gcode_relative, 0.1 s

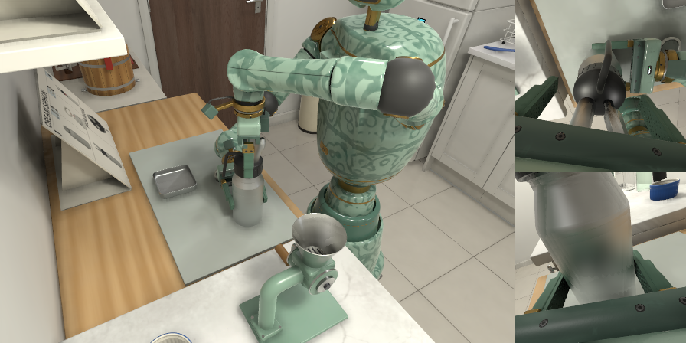R 473 225 75, -5 98 -18, 100 5 0, 78. L 473 221 212, 0 1 -100, -22 -97 -1, 110. Base. Camera 632 846 694, -22 -74 -63, -97 26 3

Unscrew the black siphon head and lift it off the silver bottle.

T1 G91 G1 X0.0 Y0.0 Z0.0 A0.0 B0.0 C0.0 S68.2
T2 G91 G1 X0.7 Y0.3 Z-0.6 A0.0 B0.1 C-0.2 S110.0
